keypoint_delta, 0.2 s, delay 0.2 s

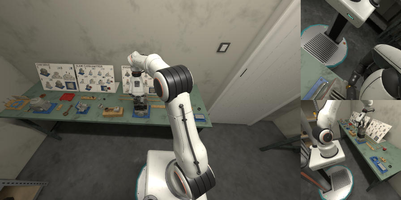R -69 598 531, 0 98 21, 2 21 -98, 0, tips 23 54 154, 26 79 157, 9 64 89, -14 61 80, -31 59 72. Base. Head 3 49. Camera 1634, 0 76 65, 100 0 0

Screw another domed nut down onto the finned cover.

R515495503458498492485500492t501493500i500506499m500499503r500499502l500499502 B500500500
